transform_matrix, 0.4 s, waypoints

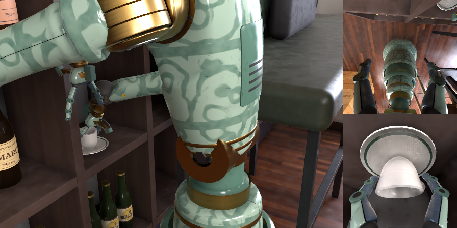R 493 -146 598, 47 0 -88, 0 100 0, 70, tips 0 -40 96, 0 40 97. L 316 19 779, 0 0 -100, 0 -100 0, 83, tips 0 50 96, 0 -49 97. Camera -261 565 1072, 50 -78 -37, -84 -53 -2
right matrix: -0.884 0.003 0.468 0.493 0.003 1.000 0.001 -0.146 -0.468 0.002 -0.884 0.598; gripper: 0.070; thumb: 0.000 -0.040 0.096; index: 0.000 0.040 0.097
left matrix: 1.000 0.000 -0.002 0.316 0.000 -1.000 0.001 0.019 -0.002 -0.001 -1.000 0.779; gripper: 0.083; thumb: 0.000 0.050 0.096; index: 0.000 -0.049 0.097

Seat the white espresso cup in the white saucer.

right matrix: -0.884 0.003 0.468 0.462 0.003 1.000 0.000 -0.146 -0.468 0.002 -0.884 0.635; gripper: 0.083; thumb: 0.000 -0.047 0.096; index: 0.000 0.047 0.097
left matrix: 1.000 0.000 -0.001 0.316 0.000 -1.000 0.001 0.019 -0.001 -0.001 -1.000 0.779
